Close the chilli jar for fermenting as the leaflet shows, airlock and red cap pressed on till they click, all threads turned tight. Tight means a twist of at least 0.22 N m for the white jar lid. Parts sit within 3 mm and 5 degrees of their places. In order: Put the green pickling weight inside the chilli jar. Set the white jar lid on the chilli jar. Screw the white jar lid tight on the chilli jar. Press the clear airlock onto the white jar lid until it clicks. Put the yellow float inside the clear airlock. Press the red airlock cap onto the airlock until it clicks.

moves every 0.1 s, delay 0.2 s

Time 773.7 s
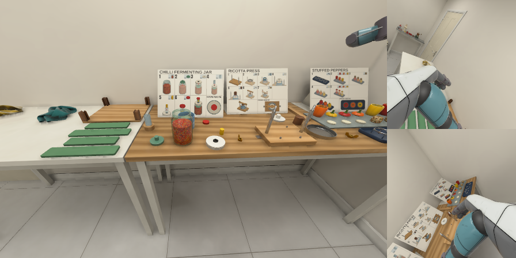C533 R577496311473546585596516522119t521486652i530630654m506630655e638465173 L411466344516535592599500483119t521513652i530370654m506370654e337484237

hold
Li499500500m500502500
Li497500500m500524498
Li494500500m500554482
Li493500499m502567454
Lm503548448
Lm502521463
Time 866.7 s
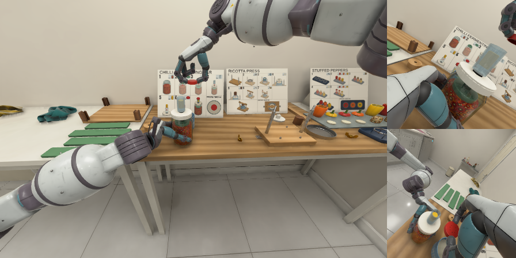C533 R496528389500600501401500487019t524531633i525585634m509556578e575489301 L484581375577547544550500413089t522500655i530391655m506390655e357594284

R483515478499489500500
R490516487499492500500
R496511494499495500500
Rt502517494i503484494
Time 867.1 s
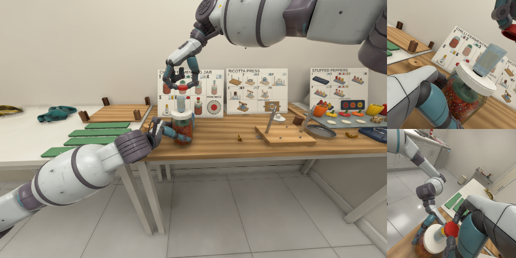C532 R487532377500600501405501469019t524531633i525585634m509556578e575488300 L484580375577547544550500413089t522500655i530391655m506390655e357594284

Rt502513496i502488496m500501499
Rt501509497i501492497
R499501500
R498504500t501509497m500500501
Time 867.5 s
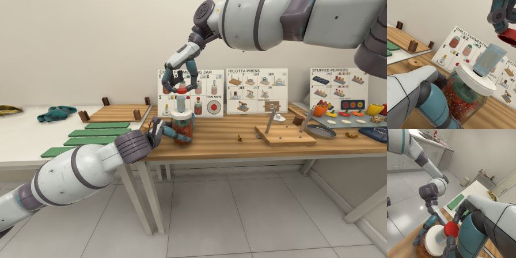C532 R486533376500600500406500466019t525531633i526585635m509556578e575489301 L484580375577547544550500413089t522500655i530391655m506390655e357594284

R497507500499500500500
R497508500
R497507500
R499504499
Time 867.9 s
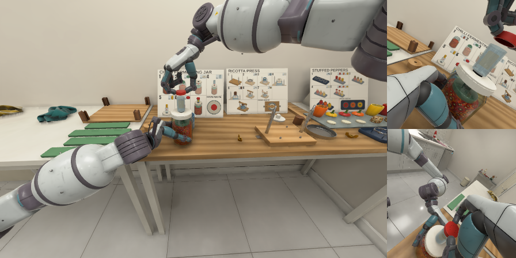C532 R485535376500600499406500466020t525531633i525585635m509556578e575490301 L484580375577547544550500413089t522500655i530391655m506390655e357594284

hold
R500500500
hold
hold
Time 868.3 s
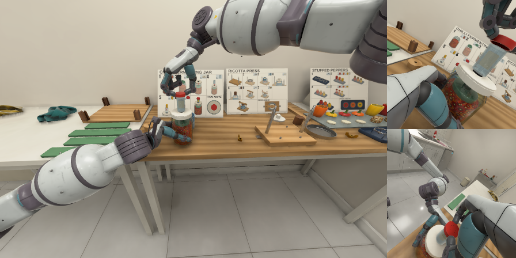C533 R485537376500600499406500466020t525531633i525585635m509556578e575491302 L484580375577547544550500413089t522500655i530391655m506390655e357594284

R500502500500500501500
R500504501501500501500
R501505501
R500504500
R500503500
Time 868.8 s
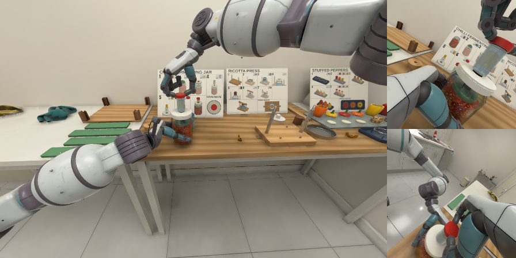C533 R485538376499600500406499466020t525531633i525585635m509556578e575491302 L484580375577547544550500413089t522500655i530391655m506390655e357594284

Rt501511497i502489496 Lt503469501i499523498
Rt501513496i502487495
Rt501515495i502485494
Rt502518494i503482493
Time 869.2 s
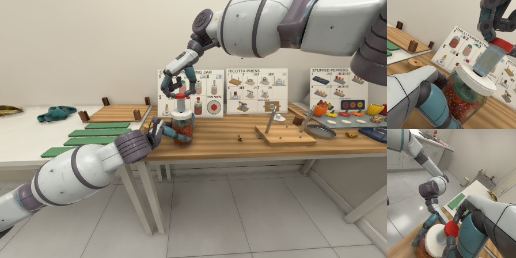C532 R485538376499600500406500466020t525531633i525585634m509556578e576491302 L484580375577547544550500413089t522500655i530391655m506390655e357594284

Rt502520493i504480492
R501501500
Ri503481492
Rt502519494i502482493
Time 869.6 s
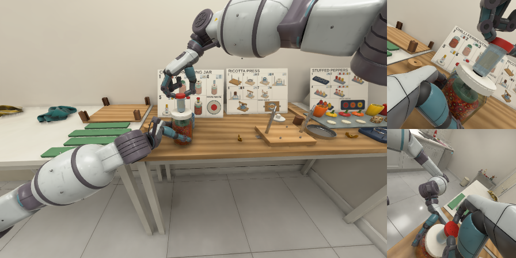C532 R485538376500600500406500466019t525531633i526585634m509556578e576491302 L484580375577547544549500413089t522500655i530391655m506390655e357594284

Rt502515495i502486495m500500499
R500500499t501510497i501490497m500500498
Rt501509497i501492497m500500499
R500500500
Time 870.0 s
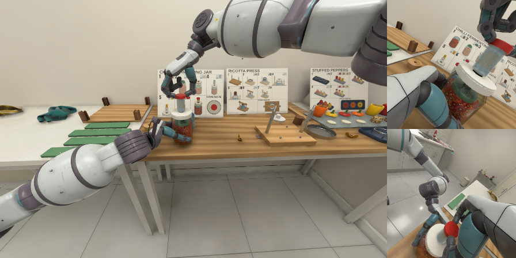C533 R485538376499600500406499466019t525531633i526585634m509556578e576491302 L484580375577547544549500413089t522500655i530391655m506390655e357594284

Rm500500501
R500503500
R500505500
R500506500
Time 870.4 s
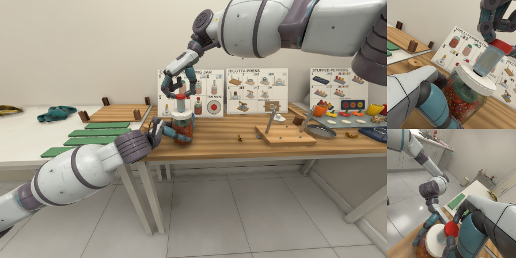C533 R485539376499600500406499466020t525531633i525585635m509556577e576491302 L484580375577547544549500413089t522500655i530391655m506390655e357594284

R500505500
R500506500i502490497m500499501
R500507500t501512497i502488496
R500507500t501514496i502486495
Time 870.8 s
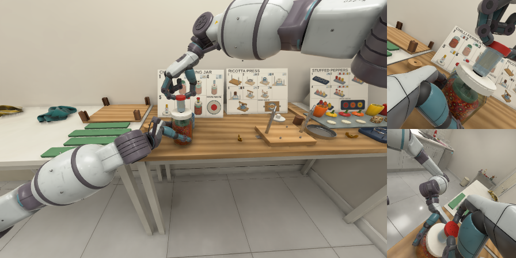C532 R485540376499600500406499466020t525531633i525585634m509556578e576492302 L484580375577547544549500413089t522500655i530391655m506390655e357594284

Rt501516495i502484494
Rt502518495i503483494
Rt502520494i503481493
hold
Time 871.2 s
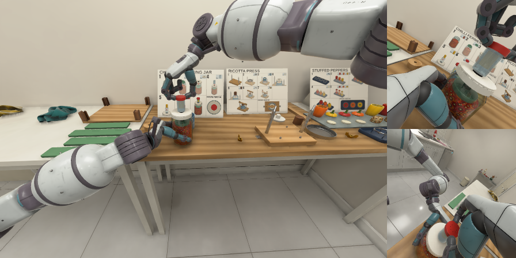C532 R485541376499600500406499466018t524531632i526585634m509556579e577493302 L484580375577547544550500413089t522500655i530391655m506390655e357594284

hold
R500503500t503520494
R500501500
R500499500
R500498500
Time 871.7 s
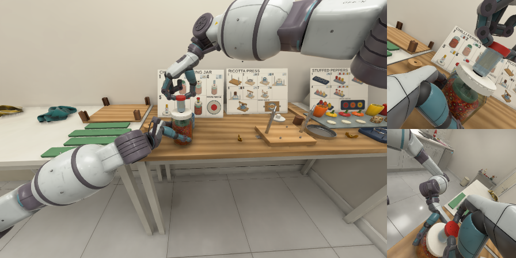C532 R485541376499600500406500466018t524531633i526585634m509556579e577492302 L484580375577547544550500413089t522500655i530391655m506390655e357594284

Rt503518493i503482493
Rt502514495i502486495m500501499
Rt502512496i502488496
Rt502515495i502486495
Rt502512496i502488496 Lt501477501i499517499m501508499
Rt501504499i501496499 Lt500492501i500506500m500503500
Rt500499500i500500499 Lt500501500i500499500m500499500
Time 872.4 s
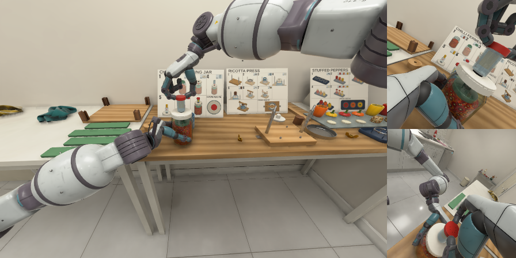C533 R485540376499600500406499466019t524531633i525585635m509556578e576492302 L484580375577547544550500413089t522501655i530391655m506390655e357594284

Ri500500499
Rt500499500i500500499 Li500499500m500499500
Ri500501500 Lt500499500i500499500m500499500
Rt500497500i500502500 Lt501501500i500497500m500497500
Rt500493501i499506501m500499505 Lt500506499i500490500m500491500
Rt499491503i498508504m500497509 Lt500510498i500490501m500487500
Rt499494503i498505504m500498510 Lt500509498m500489500
Rt499498502i499502502m500499509 Li500495500
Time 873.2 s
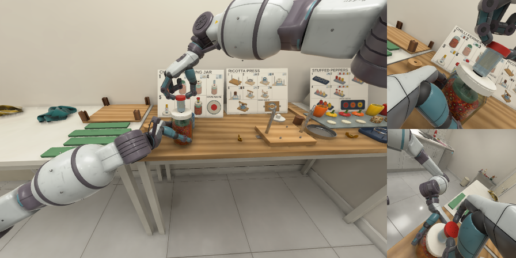C533 R485540376499600500406499466026t524526634i525589635m509556579e576492302 L484580375577547544550500413100t522505654i530385655m506385655e357594284

Rt500501500m500501506
hold
Rm500500502 Lt500499500
hold
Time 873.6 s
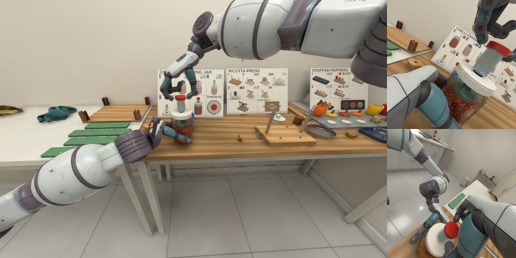C533 R485540376499600500406499466033t523521637i524594638m509554591e576492302 L484580375577547544550500413118t522514652i530376655m506374655e357594284

Rm500500501 Lt499498501
Lt499498501
R500498500t499498503i499502503 L499500500t500499501i500497499m500499500
R500491500t498496507i498505508 L496500498t500501500i500495499m500497500
R500484500i499504507 L491499495
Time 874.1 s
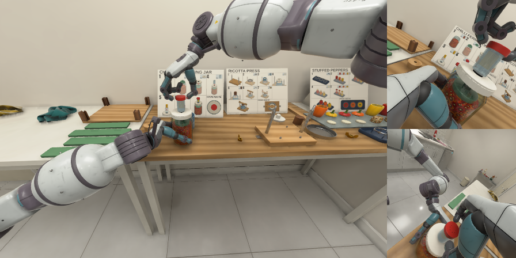C533 R485540376499600500406499466033t524522636i524595638m509554593e576492302 L484580375577547544550500413116t521512652i530376655m506374655e357594284

R499479499i499502504 L487498492i500497499
R499477499500502500500t499500502i500500501 L484498490
R502473500496507499500 L483498489
R505470500493512499500t500499501 L482498490
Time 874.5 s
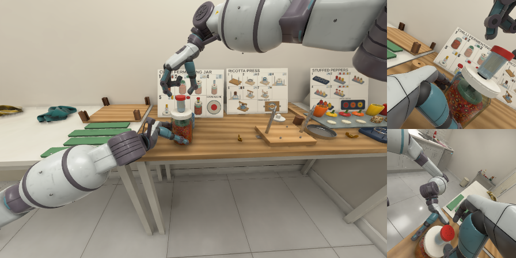C533 R485533376499600500406499467039t522518643i522599646m509554593e575490301 L480580373577547544550500413119t521513652i530371654m506371655e353591281

R510473499491514499500t501499501 L482498490
R515480498491515499500e507487491 L482498490
R519487497490515500500 L484495492499501502500
R522491496490515501500e523501493 L487490494497502503500e484466494
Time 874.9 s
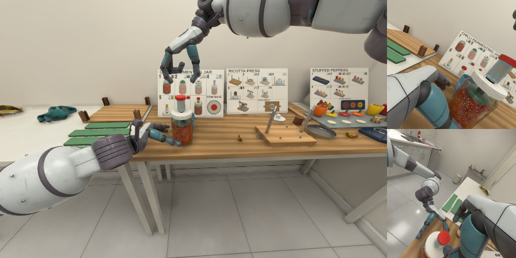C533 R488521375500599489401498484039t522517645i522599646m509554593e575485299 L472579368577547544550500413119t521513652i530371654m506371655e345583273

R526497496489515503500e530511495 L490482496496502505500e488465499
R528501496488514504500e532513495 L491476498495502506500
R528504496487512503500e526509494 L494473500495502506500
R526506495487512502500e524507493 L496473501495501506500
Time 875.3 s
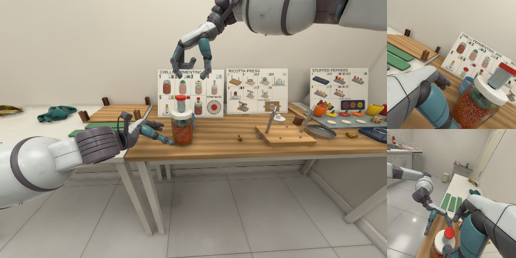C533 R498518373494596474400495507039t522517645i522599646m509554593e584484296 L466574366575553540548499412119t521513652i530371654m506371655e338570270

R524507495486512501500 L499477500496499508500
R525507496486511501500 L503483498497498509500
R521505497488509500500 L505489498499498507500
R515505498490506500500 L504493499499498505500
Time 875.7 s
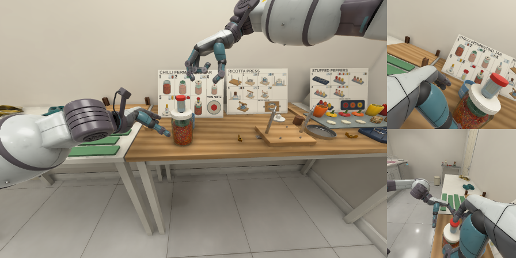C532 R509520370485589457403496526039t522517645i522599646m509554593e595488293 L465563365569562536548498412119t521513652i530371654m506371655e339565276

R507502499494503500500 L501496499
L500498500500500501500
hold
L500500500
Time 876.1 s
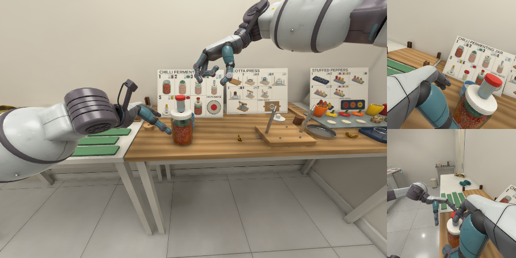C533 R514521369481584448406500534039t522517645i522599646m509554593e599490291 L466561365565567537550499413119t521513652i530371654m506371655e344568283

hold
hold
hold
hold
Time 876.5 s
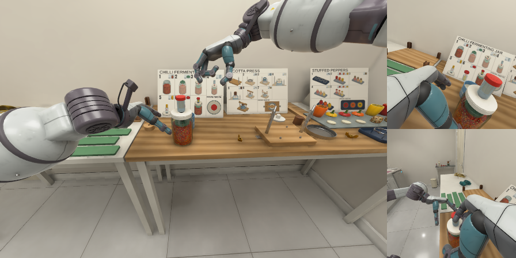C533 R514521369482584448406500534039t522517645i522599646m509554593e599490292 L466561365564567537550500413119t521513652i530371654m506371655e344568283

hold
hold
hold
hold
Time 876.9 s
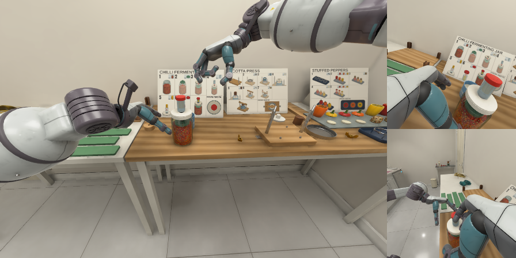C533 R514521369482584448406500534039t522517645i522599646m509554593e599490292 L466561365565567537550500413119t521513652i530371654m506371655e344568283

hold
hold
hold
hold
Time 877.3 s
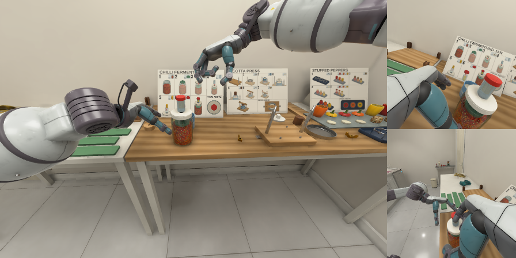C533 R514521369482584448406500534039t522517645i522599646m509554593e599490292 L466561365565567537550500413119t521513652i530371654m506371655e344568283

done
